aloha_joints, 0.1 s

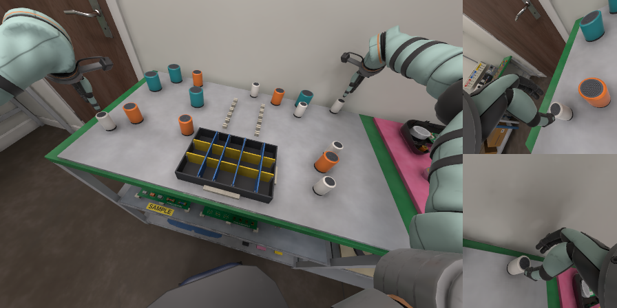R joints 111 80 -114 44 -104 67 -147, 625 -658 110, 0 0 -100, 49 -87 0, 42, tips 13 12 104, 18 66 106, 4 67 105. L joints 93 51 -54 77 86 -112 106, 700 226 113, 0 1 -100, -87 -49 0, 42, tips 12 -12 104, 18 -67 105, 4 -67 105. Torso joints 135. Base. Head -17 38. Camera 219 -27 412, 56 -23 -80, -28 -96 8
[1.620, 0.892, -0.942, 1.351, 1.501, -1.961, 1.848, 0.52, 0.012, -0.012, 0.104, 0.018, -0.067, 0.105, 0.004, -0.067, 0.105, 1.931, 1.394, -1.995, 0.762, -1.823, 1.175, -2.560, 0.52, 0.013, 0.012, 0.104, 0.018, 0.066, 0.106, 0.004, 0.067, 0.105, 0.135, 0.000, 0.000, 0.000, -0.298, 0.655]

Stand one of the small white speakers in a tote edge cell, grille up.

[1.609, 0.891, -0.944, 1.356, 1.490, -1.951, 1.849, 0.52, 0.012, -0.012, 0.104, 0.018, -0.067, 0.105, 0.004, -0.067, 0.105, 1.931, 1.393, -1.995, 0.762, -1.822, 1.175, -2.561, 0.52, 0.013, 0.012, 0.104, 0.018, 0.066, 0.106, 0.004, 0.067, 0.105, 0.135, 0.000, 0.000, 0.000, -0.298, 0.654]
